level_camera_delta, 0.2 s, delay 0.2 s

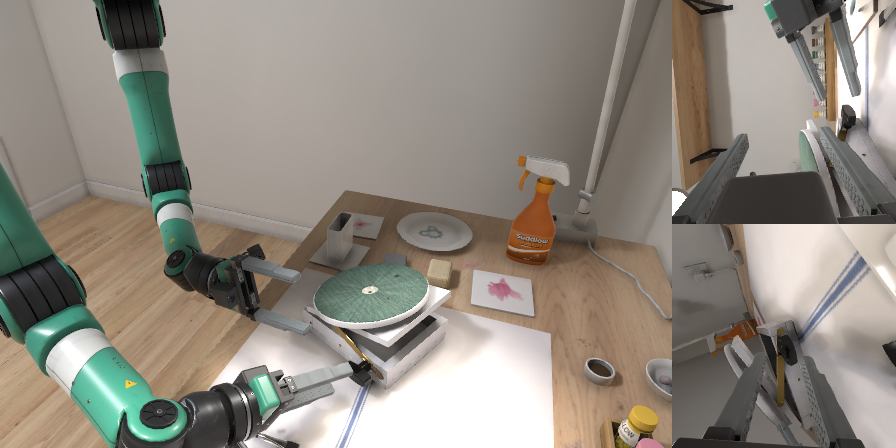R -1 499 411, 73 35 59, -49 87 9, 40. L -56 432 493, 82 -16 -54, 13 99 -10, 80. Base. Camera 553, 0 52 86, 100 0 0

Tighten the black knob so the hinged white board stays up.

R462448469482491485516 L435472545506501505500 B500500500
